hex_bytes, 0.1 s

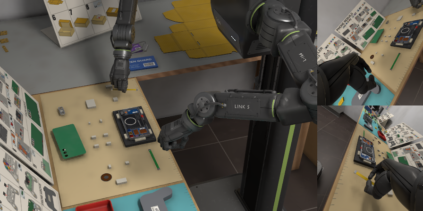R -122 1045 1442, 2 100 -1, -15 0 -99, 0, tips 14 31 91, 15 46 93, 5 36 59, -8 34 52, -18 34 47. L 37 956 1038, 0 100 0, 100 0 -8, 1, tips 14 -29 91, 15 -49 92, 6 -36 62, -8 -34 55, -18 -33 49. Base. Camera 1084, 0 61 79, 100 0 0

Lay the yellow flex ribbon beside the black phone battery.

83183F7FD8087F3892FFF800800800800800800800800800800800800800800800800800800800800800FDE800800800800800800800800800800800800800800800800800800
